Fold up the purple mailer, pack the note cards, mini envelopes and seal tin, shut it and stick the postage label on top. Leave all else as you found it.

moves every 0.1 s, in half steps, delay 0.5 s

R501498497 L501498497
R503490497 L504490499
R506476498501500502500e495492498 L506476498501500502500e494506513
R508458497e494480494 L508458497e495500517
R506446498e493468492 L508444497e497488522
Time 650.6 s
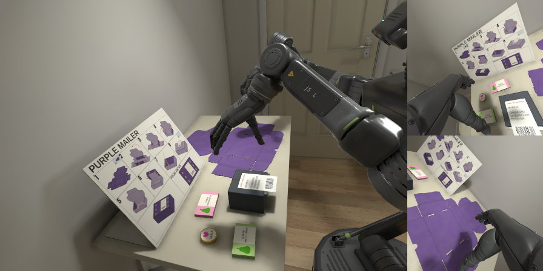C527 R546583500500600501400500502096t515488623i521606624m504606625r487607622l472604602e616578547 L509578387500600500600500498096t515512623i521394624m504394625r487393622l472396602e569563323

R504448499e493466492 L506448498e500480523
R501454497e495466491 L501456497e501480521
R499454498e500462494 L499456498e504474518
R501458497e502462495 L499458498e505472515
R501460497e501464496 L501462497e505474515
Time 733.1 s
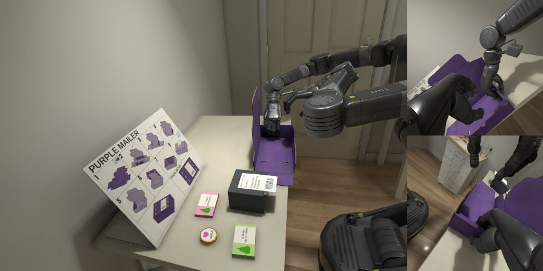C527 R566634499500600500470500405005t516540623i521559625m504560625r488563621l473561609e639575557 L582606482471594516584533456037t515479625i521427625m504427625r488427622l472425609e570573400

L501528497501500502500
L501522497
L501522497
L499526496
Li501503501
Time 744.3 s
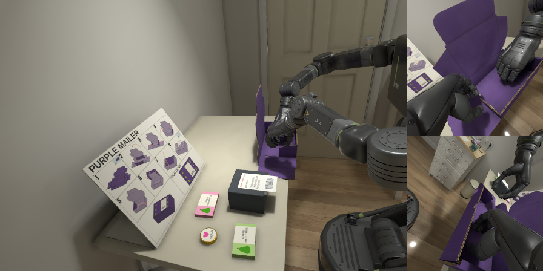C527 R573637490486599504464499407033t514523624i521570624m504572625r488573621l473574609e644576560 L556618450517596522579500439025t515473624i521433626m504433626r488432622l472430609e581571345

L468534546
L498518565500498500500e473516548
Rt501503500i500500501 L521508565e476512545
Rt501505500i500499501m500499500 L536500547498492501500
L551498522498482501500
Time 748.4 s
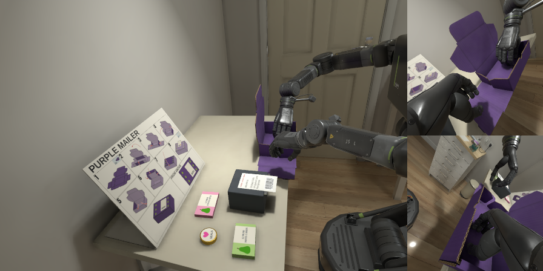C527 R573637490486599504464499407033t514522624i521570624m504572625r488573621l473574609e644576560 L556622431496595530551528419025t515473624i521433625m504433625r488432622l472430609e598566326

L504516477512534510500e518534491
L504518477514534510500e512536498
L503530478524530508500e513542500
L500548481536522506500
L500558487542516504500
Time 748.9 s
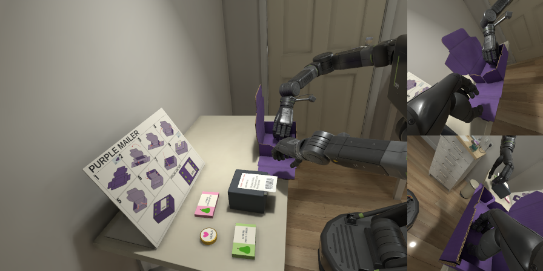C527 R573637490486599504464499407033t514522624i521570624m504572625r488573621l473574609e644576560 L557624425496593536526535410025t515473624i521433625m504433625r488432622l472430609e601566323

L503554503539510503500e514588521
L506540517532506501500e523594523
L512516528521502499500e521568518
L510482535506500500500e511526507
L505450532494500500500e502494495
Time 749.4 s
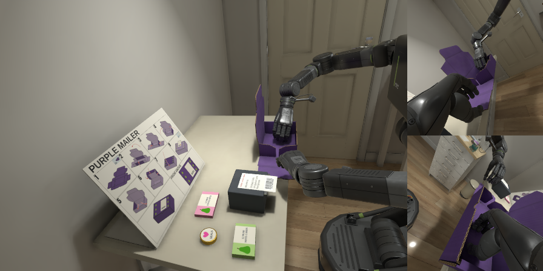C527 R573637490486599504464499407034t514522624i521569624m504572625r488573621l473574609e644576560 L558634419501581559500559419025t515473624i521433625m504433625r488432622l472430609e605579323

L499430528485500499500e495478491
L497424533477506500500e478468499
L499426543473512501500e460464512
L502432552469522503500
L505440560470528505500t499498500
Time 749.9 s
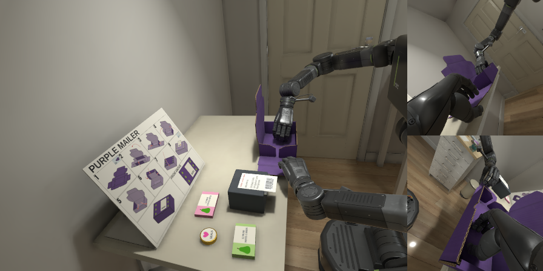C527 R573637490486599504464499407034t514522624i521569624m504572625r488573621l473574609e644576560 L560635425502571571498571429025t515473624i521433625m504433625r488432622l472430609e609593327

L505450562474526505500t499497500
L508458563478522504500
L512468562482518502500
L511474555486514503500t499497499
L506486534492508503500
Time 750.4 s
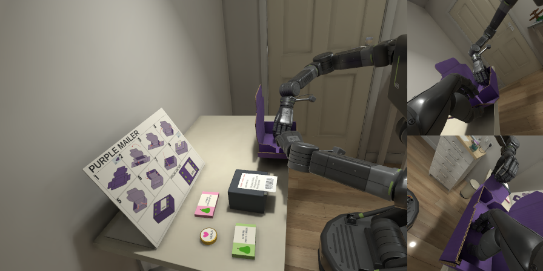C527 R573637490486599504464499407034t514522624i521569624m504572625r488573621l473574609e644576560 L561616435508586550485551415027t515475625i521433625m504433625r488432622l472430609e597585332

hold
L499500503
hold
hold
hold
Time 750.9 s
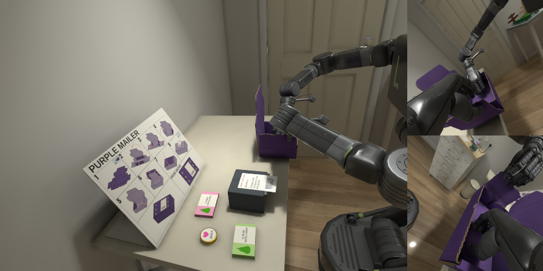C527 R573637490486599504464499407033t514523624i521570624m504572625r488573621l473574609e644576560 L564609448512593535471537412025t515473624i521433625m504433625r488432622l472430609e585584345

hold
L498500505t500498500
hold
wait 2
L485508469504492499500t500499500
L472516436506484498500e538490441
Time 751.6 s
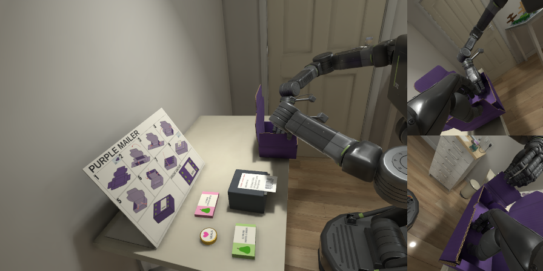C527 R573637490486599504464499407033t514522624i521570624m504572625r488573621l473574609e644576560 L564609448512593536471538412025t515473624i521433625m504433625r488432622l472430609e585584345

L471516413508482497500e550484431
L476512411509488497500t500500499e550482437
L480514414509490497500
L482522419510488498500t500501500
L483538430510484498500
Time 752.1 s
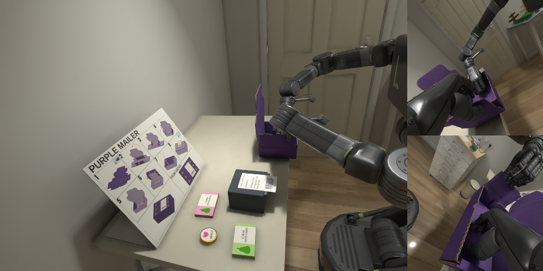C527 R573637490486599504464499407033t514523624i521570624m504572625r488573621l473574609e644576560 L561610442510592538476540411024t515472625i521433625m504433625r488432622l472430609e589583340

L483558440510478498500
L486570460509480497500
L489568481508484499500
L495544515
L497516544500500500500
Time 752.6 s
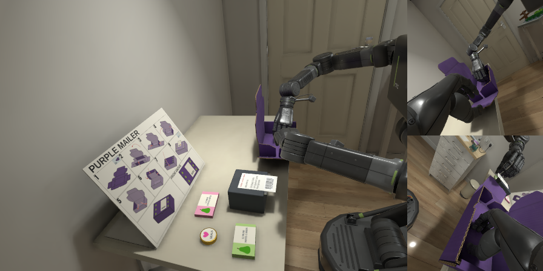C527 R573637490486599504464499407033t514522624i521569624m504572625r488573621l473574609e644576560 L556615420506588548487548413024t515473624i521433625m504433625r488432622l472430609e602579325

L494484560497510499500
L491464558496518499500e456510537
L487454558494522500500
L483454559490524502500m500499500
L486460562488524502500
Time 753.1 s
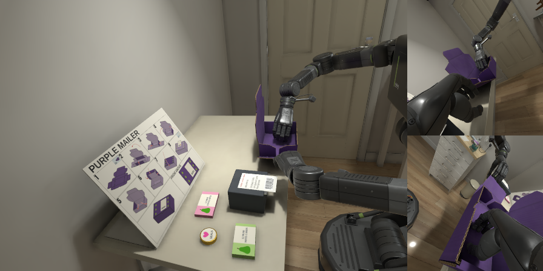C527 R573637490486599504464499407034t514522624i521569624m504572625r488573621l473574609e644576560 L554628419502585553497553416025t515473624i521433625m504434625r488432622l472430609e605584324

L490464567486524503500
L497470569484518504500
L501476568483512506500t500501500m500498500l500499500
L507486559485506505500e467484544
L511492554489502504500t500503500i500497500m500495500r500497500l500497500e474486535
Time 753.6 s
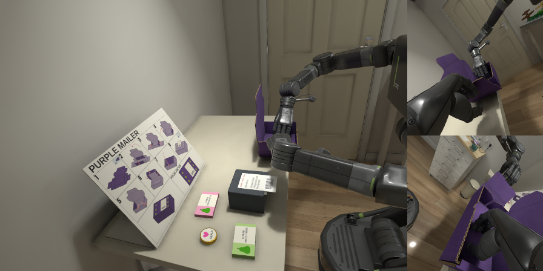C527 R573637490486599504464499407034t514522624i521569624m504572625r488573621l473574609e644576560 L552618433511588547480548414024t515473624i521433625m504434625r488432622l472430609e592586337

L512502545t500503500m500495500
L511510536498500501500m500494500r500497500
L507512525t500504500i500496500m500493500r500496500l500497500
L504514518i500497500m500493501r500497500
L503518514t500505500i500495500m500490501r500495500l500495500
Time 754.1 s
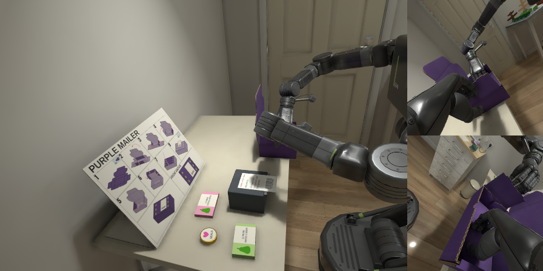C527 R573637490486599504464499407033t514522624i521570624m504572625r488573621l473574609e644576560 L552613448512594533470535411027t515474624i521432625m504432625r488432622l472429609e581584351

L503520514i500498500m500492501r500498500l501497500
L503528514t501504500i500496500m499492501r500496500l501496500
L503534514i500496501m499493501
L501526508r500498500l500498500
L499512504t500501500i500498500m500498501
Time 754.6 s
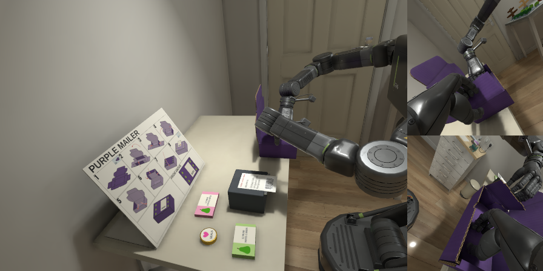C527 R573637490486599504464499407033t514522624i521569624m504572625r488573621l473574609e644576560 L555616454511594533470535411038t514479624i521427625m504426625r488426622l472425609e580586354

Li500498500
Lm500504500
L499504503t500503500i500497500m500502500r500497500l500497500
L501506508496500501500i500499500
L504508516t500504500i500498500m501500500r500496500l500496500
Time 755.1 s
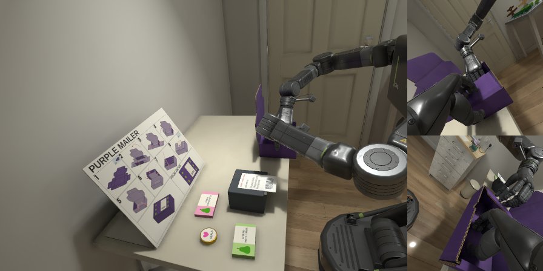C527 R573637490486599504464499407033t514522624i521570624m504572625r488573621l473574609e644576560 L555621456511594533470535411048t515483624i521423626m503417626r488423622l473421609e580588356

L505508519494500502500t500503500i500498500m501499500r500497500
L505510519494500502500
L502518516489500504500i500499500
L499524515484500504500t500498500i500502500m500501500r500502500l500502500
L497526510482500504500t500494500
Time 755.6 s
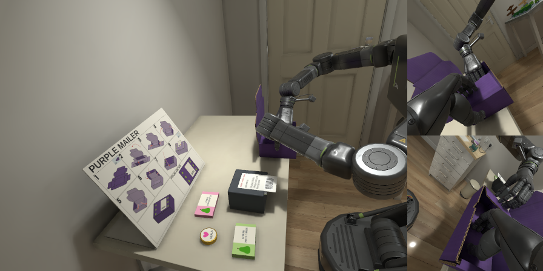C527 R573637490486599504464499407033t514522624i521570624m504572625r488573621l473574609e644576560 L556622458511594532470534411050t515486624i521420626m504420625r488420622l473418610e580588357

L497524503483500506500t501489499i500505500m499503500r500505500l500504500e488486515
L496520501485500505500t501483498i500508499m499505500r500506500l500505500
L496516499487500505500t500493499i500504499m500503500
L496514499489500504500i500504500m500504500r500506500l500506500
L496514499489500504500i500504500m500505500
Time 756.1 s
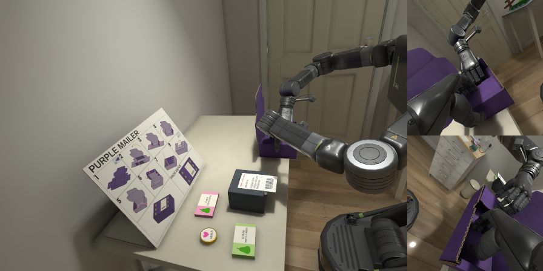C527 R573637490486599504464499407033t514523624i521570624m504572625r488573621l473574609e644576560 L556627461508597522469524408051t515486624i521420626m505420625r488419622l473418610e578588362

L496512499491500503500t500498500r500504500l500504500
L493512498491500503500t500497500i500503500l500503500
L495510498492500501500t500496500i500503500m500502500r500503500l500503500
L494508496492500501500t500496500i500503500m500503500r500501500
L494508496492500503500i500504500r500501500l500502500
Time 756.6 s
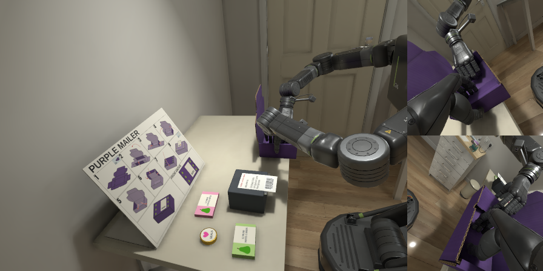C527 R573637490486599504464499407033t514523624i521570624m504572625r488573621l473574609e644576560 L556630461504599511468512406037t516477623i521425625m504424625r488427622l473425610e576585364

L494508494492498503500t500497500m500503500r500501500l500503500
L491506493492498503500t500497499i500504499m500503499
L490504491494500502500t500497499i499504499m500503499l500503500
Lt500497499i499504499m500503499r500501500
Lt500497500i499505500m500503500
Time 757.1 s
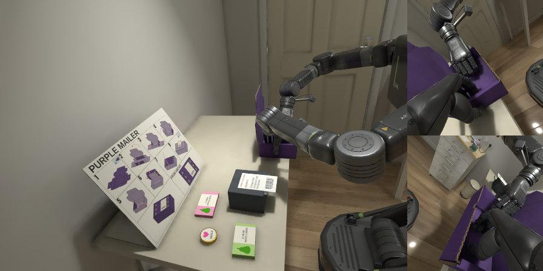C527 R573637490486599504464499407033t514523624i521570624m504572625r488573621l473574609e644576560 L555632460501600504467504406030t516472624i521428625m504428625r488430622l472429610e575584366

L495500498t500497500m500504500r500502499
Lt500496499i500506499
R498500501500500500500 L498500501t500495499i500508498m500506499l500502500
Lt500494498i500508498r500501500
L497500499t500493498i500508498
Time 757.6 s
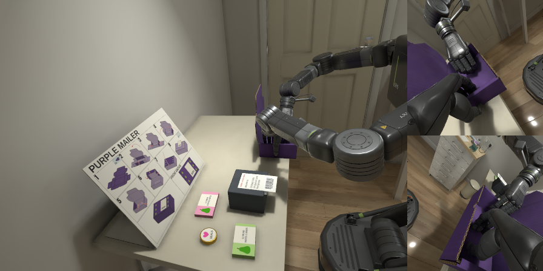C527 R573637490486599504464498407033t514523624i521570625m504572625r488573621l473574609e644576560 L554633458500600501467501406024t516468623i521429625m504429625r488430622l472433610e574583366

Lt501491498m500504499l500501500
Lt501490497i499508499m500505499r500501500
R504506499502500499500t500499500 Lt501489496i499509498
R506520500504500499500t500497500i500502500 L501502497t501487496i499510498m500506498r500502500l500501500
R509530501t500497501 L501502496t501486495i500511497m500507498
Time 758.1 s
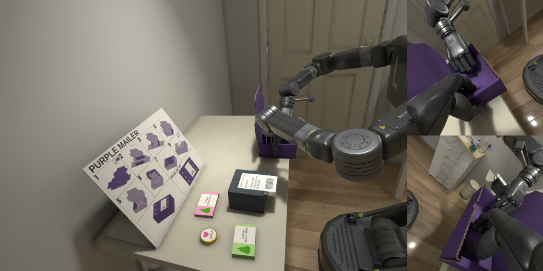C527 R572637490486599503464498407032t515524624i521570625m504572625r488573621l473574609e644576560 L554633459500600500467500405020t516467623i521432625m504432625r488432621l472434610e574583366

R510532503t500497501i501504501 L501498497t502485495
Rt501497501 L501494497t502484495i500512497r500503499l500501500
R508532504502498495500t501496502i501504502 L500492500t502483494m501508498
Rt501495502i501505502 L500488500t503482493i499513496
L500486500t503481492i499514496m500509497l500501500
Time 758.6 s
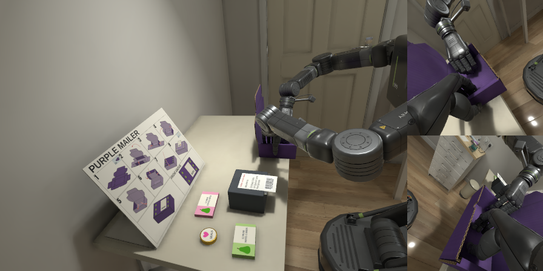C527 R572637490485599504464498407032t514524623i520570624m504572625r488573621l473574609e644576560 L554633458500600501468501405018t515465623i521433625m504432625r488432621l472436610e575583366

Rt501494501i502506501 L500484500t503479492i499515496m500510497
Rt501493501i502507501
Lt503477490i500516495l500501500
Rt501492502i501508502 Lt503475489i500517495m501511496l500502500
Rt501492501
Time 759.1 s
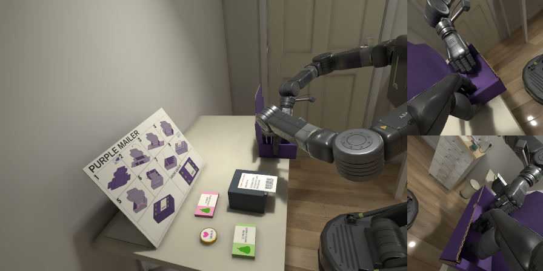C527 R572637490486599504464499407032t514524624i520570625m504572625r488573621l473574609e644576560 L554633458500600500467500405017t516465623i521433625m504432626r488433621l472437610e575583366

Rt501491501i501509502 Lt503474488i499518494r500502500
hold
Rt502490501i501510502
Ri501511502 L499486504t502474488i499515495m500509497r500502500l501502500
Ri501512502 L501484504
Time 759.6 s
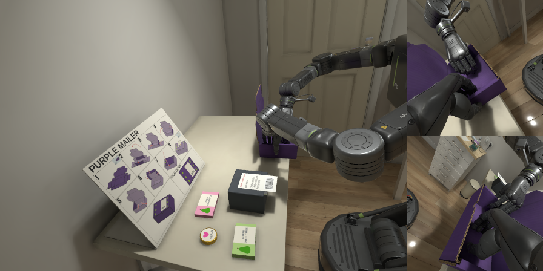C527 R572637490486599504464499407032t515524624i521570625m504572625r488573621l473574609e644576560 L554632458500600500467500405016t516464623i521434626m504434626r488434621l472439610e575583366

Rt501491501i501513502 L501482504r500502500l500502500
Rt501491501i501514502 L502484506t503476488m500505498r500502500l500503499
Rt501491501i502515502 Li500512496m500506498r500502500
Ri502516502 Lr500502500l500503499
R510536505505500496500i502517502 Lt504475488r500502499
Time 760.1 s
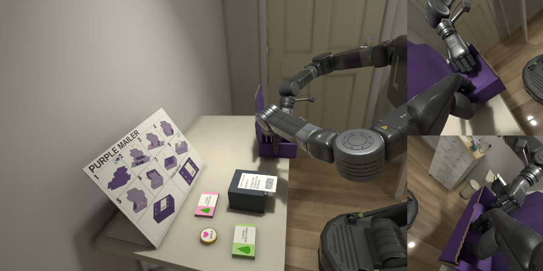C527 R572637489486599504464498407033t515522624i521568625m504572625r488573621l473574609e644576560 L554632457500600500468500405005t516460622i521441624m505440624r488437621l473440610e575583366

Li499512496m500506498r500502499
Rt500494501i502517502 Lt504474487
R510530503t500496501i502518502 Lt503476489i499511496r500501500
R510506503503500497500 L502490506t503478490i500510496m500505498
R508478499501504497500t500498500i502518502 L502492506t503480491i500509497m500504498
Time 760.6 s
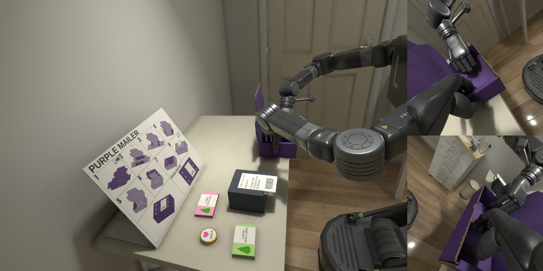C527 R572636490486599503464498407036t516519624i521569625m504572625r488573621l473574609e644576560 L554631457500600500468500405004t516460622i521441624m504441625r488439621l472441609e574582366

R509454484496520499500t500503499 L501496504t502481492i500508498m500503499l501502500
R508436474490540502500t500506499i500498500 L504502499
R513434466486554503500i499488499 L505504496t501483493i499510497
R511436460484562504500i498486499 L503506497t501484493
R509448454483566506500 L501506497
R505458449483566511500 L502506499t501485493
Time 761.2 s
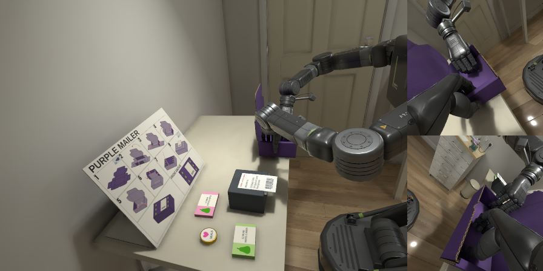C527 R573634490487599504461499408049t515515625i523586627m504572625r488573621l473574609e645574561 L553630458500600501467501405004t517459622i521440625m504441625r488440620l472442609e574582366

R502476442484564514500 L502504499
R498490435485564518500 L502504499
R493504428487564522500 L501504497
R491510427489564523500e430576394 L501504497
R492514426491562522500e430570376 L501504497
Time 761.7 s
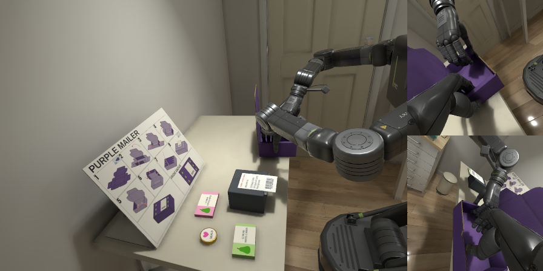C527 R575619480484599498422486439037t515521624i521573626m504572625r488573621l473574609e644574561 L554631458500600501468501405004t517459622i521439626m504440625r488441620l473443609e575583366

R493516432495556521500e441560372 L501506497t500486494l500501500
R496526455498538513500e468544412 L501508497
R499534479500518506500
R501534497
R503526503 L502508499
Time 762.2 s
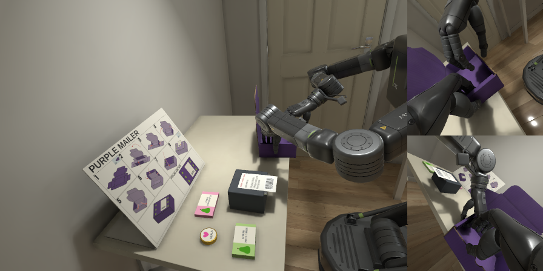C527 R573618463466594499406466492037t515521624i521573626m504572625r488573621l473574609e629593539 L554632458500600501468501405004t517459622i521439626m504440625r488441620l473443609e575583366

R503524503
R501530504i501498500
R498530505i501496500
Ri501494500
Ri501493500 L499508498497500499500
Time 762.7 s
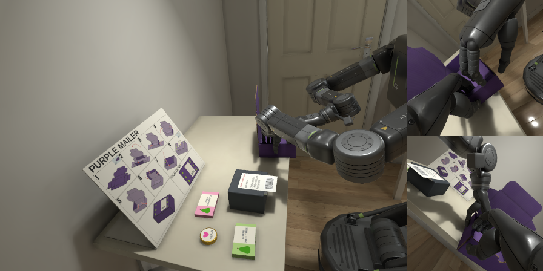C527 R572624455458591506411458514037t515521624i521574626m504572625r488573621l473574609e626600526 L554632458500600501468501405004t517459622i521439626m504440625r488441620l472443610e575583366

Ri501492500
R495524504i501491500
R495502504
R498480507t500503500i500494500m500498501r500498500l500497500e489482504
R504462522497500491500t500505500i500492499m500496500r500495500l500496500e496476523
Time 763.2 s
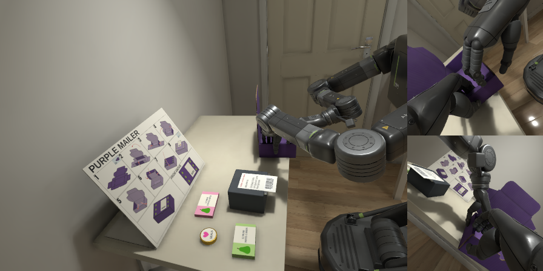C527 R573624454455589506412455514038t515521624i521577625m504572625r488573621l473574609e627601527 L554632458500600501468501405004t516459622i521439626m504440625r488441620l472443610e575583366

R512450545492500490500 L497508499
R523454575484500486500t500504499i500496499m500499499 L484508502
R530462595479500484500t499501500i500499500m500499500e561478597 L466508506
R534468607479502482500t500505499i500498500e576474604 L457508509
R530468608477504483500t500510497i500496499m500497499e587470600 L455508510
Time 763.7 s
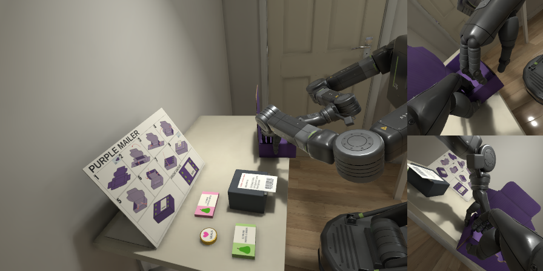C527 R572621456459591505410458515032t516523624i521569626m504570625r488571621l473572609e625598528 L554632458500600501468501405004t517459622i521439626m504440625r488441620l472443610e575583366

R520474608477504485500t500499500i500501500m500499500e596470591 L455508510
R510482609479504488500e607466585 L458508507498502501500
R498490613480504492500 L472508504
R488496615479504495500
R483498612479504495500
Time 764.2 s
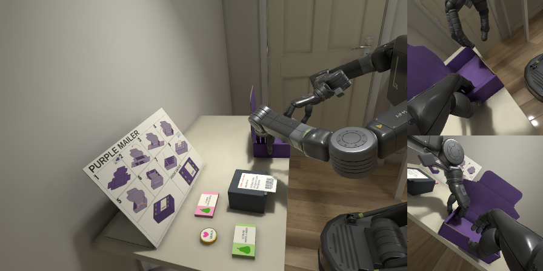C527 R580611479471595490406474522021t515530623i521565625m504567625r488568621l473571609e641592552 L546633459500600501468501405004t517459622i521440626m504440625r488441620l473443610e573583371

R483498612482504496500
R483498612482506496500 Lt499486495m500503499l500502499
R484498604482506498500
R488498568487504500500
R496500525
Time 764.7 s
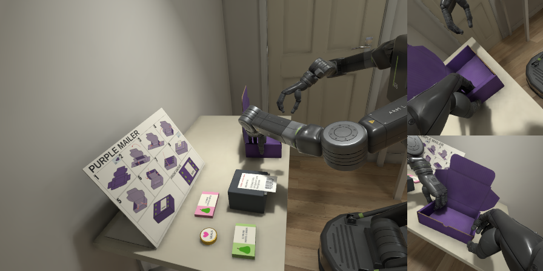C527 R580609505478594474405485528026t515526624i521567625m504567625r488568621l473571609e664586567 L540633461500600500466500406004t517459622i521440626m504440625r488441620l473443610e572582376

hold
hold
hold
hold
R499500496
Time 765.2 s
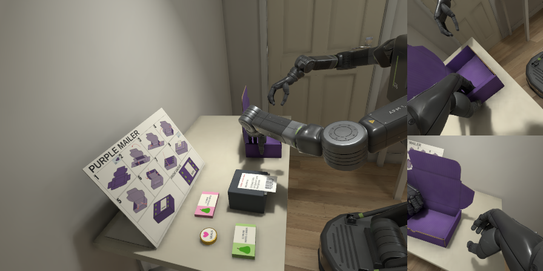C527 R576608529479590462406492533026t515526624i521567625m504567625r488568621l473571609e680579572 L540633461500600500466500406004t516459623i521440626m504440625r488441620l472443609e572582376

R500502494
hold
hold
hold
L499498498500500500500
hold
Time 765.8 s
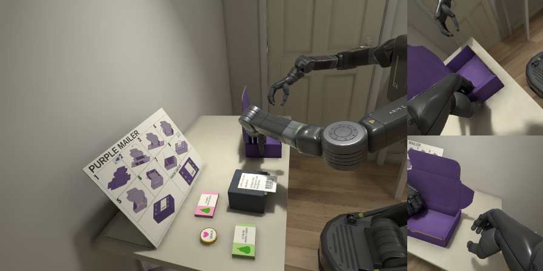C527 R576609528478590462406491533026t515526624i521567625m504567625r488568621l473571609e680579572 L540633461500600500466500406004t516459623i521440626m504440625r488441620l472443609e572582376

hold
hold
R501496497
L501498497
hold
hold
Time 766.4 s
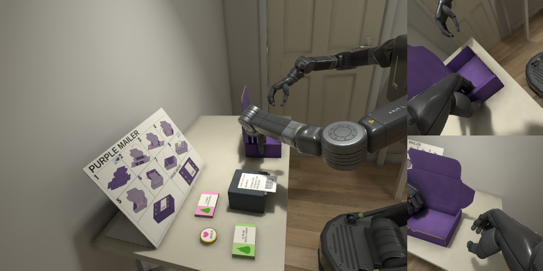C527 R576609528479590462406491533026t515526624i521567625m504567625r488568621l473571609e680579572 L540632461501600500466500406004t516459623i521440626m504440625r488441620l472443609e572582376

hold
R462500514500496500500 Lt499487495i500509497
R423502528498494501500 Lt499494498i500504499m500501500l500501500
R404502535494492502500 Lt500501500i500499500m500499500l500499500
R404500535494492502500 Lr500499500
R405500537496494501500 Lt500502500i500498500m500498500r500498500l500498500
R412500534496494501500 Lt500502500i500498500m500497500r500496500l500497500
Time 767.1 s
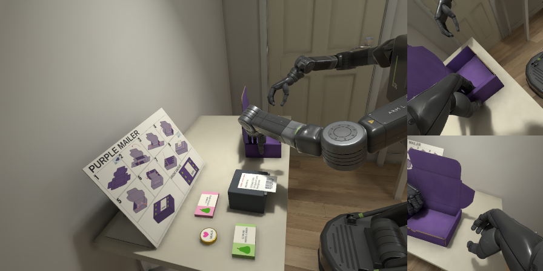C527 R575609528479590462406491533026t515526624i521567625m504567625r488568621l473570609e678580572 L540632461500600500466500406005t516459623i521440626m504440625r488441620l472443609e572582376

R445498520 Lt500504500i500496500m500496500r500495500l500496500
R481498507 L504492499i500498500m500498500r500497500l500495500
L509464497t499510501i500494500m500494500r500492501l500491500
R504498499501500502500 L515436499501498502500t499513501i500493500m500492500r500490501l500490500
L522426509501490504500t499512501r500493501l500490500
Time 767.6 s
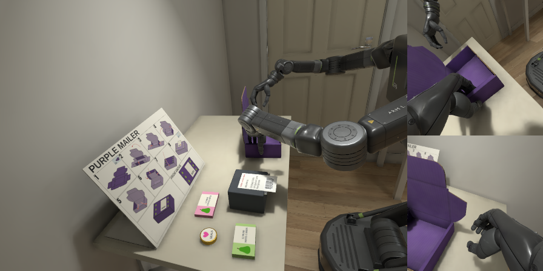C527 R550610537481588457404493526026t515526624i521567625m504567625r488568621l473570609e658583565 L540632461500600500466500406009t516462623i521437626m504438626r488439620l472442609e572582376

L532440525501480504500l500493500
L545464548501464508500
R502498499 L552492562502454512500
L545524554502462510500t500501500e498502511
L529550534502476506500e500516513
